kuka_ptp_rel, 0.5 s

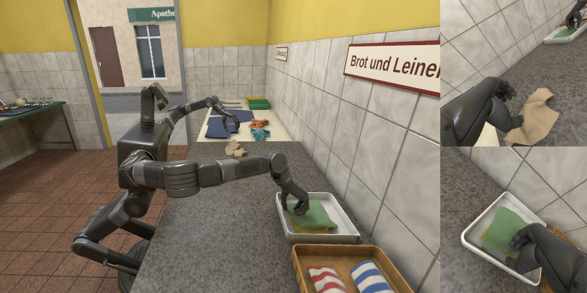R joints 126 47 -119 76 -87 58 -147, 648 -333 57, -10 1 -99, 99 -6 -10, 23, tips 15 28 124, 21 65 125, 4 66 125, -12 66 121, -27 68 109. L joints 129 86 -97 113 104 -57 9, 477 326 143, 15 -25 -96, -90 37 -23, 46, tips 15 -17 124, 21 -77 125, 4 -78 125, -12 -78 122, -27 -79 109. Torso joints 174. Base. Camera 381 -968 604, 1 91 -41, 100 -3 -3

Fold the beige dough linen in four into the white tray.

R: PTP_REL {A1 3.10, A2 -2.44, A3 -0.34, A4 -3.83, A5 4.56, A6 4.39, A7 -3.26}
L: PTP_REL {A1 0.22, A2 0.02, A3 0.19, A4 0.02, A5 0.08, A6 -0.26, A7 0.07}
SET_torso({t1 -1.3})
